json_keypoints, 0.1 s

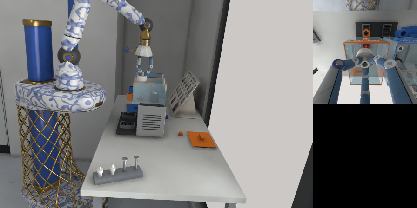R 369 225 1074, 0 -2 -100, 1 100 -2, 15, tips 0 -15 146, 13 8 146, -13 8 146. Base. Camera 1026 -928 1349, -41 85 -32, 88 46 9
{"arm": {"points": [369.2, 227.6, 1193.7, 368.6, 207.6, 1074.1, 369.1, 242.3, 1073.3], "thumb": [0.0, -14.7, 146.1], "index": [13.3, 8.3, 145.8], "middle": [-13.2, 8.4, 145.5]}, "base": [0.0, 0.0, 0.000]}

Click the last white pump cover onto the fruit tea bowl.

{"arm": {"points": [367.5, 229.9, 1169.9, 366.7, 217.8, 1050.1, 367.0, 238.2, 1049.8], "thumb": [0.0, 5.3, 134.1], "index": [-10.4, -6.1, 129.5], "middle": [10.1, -5.5, 129.5]}, "base": [-0.1, 0.1, 0.000]}
